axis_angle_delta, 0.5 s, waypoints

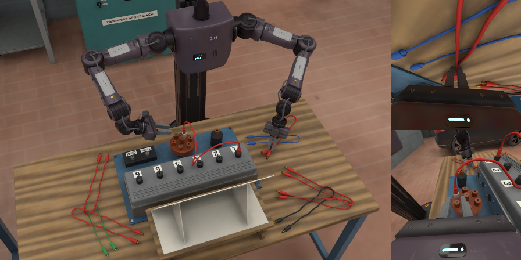R 409 -275 150, 0 90 -44, 100 0 0, 23. L 556 187 9, 37 -34 -87, 68 73 0, 7. Base. Camera 1624 -562 1590, -62 21 -76, 32 95 1

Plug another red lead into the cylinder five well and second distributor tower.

right position: 0.0 0.0 0.0; rotation: 0.26 -0.96 -0.05 0.4
left position: 0.3 0.3 1.0; rotation: 0.33 0.79 -0.52 0.2; gripper: 0.0
base: 0.0 0.0 0.0
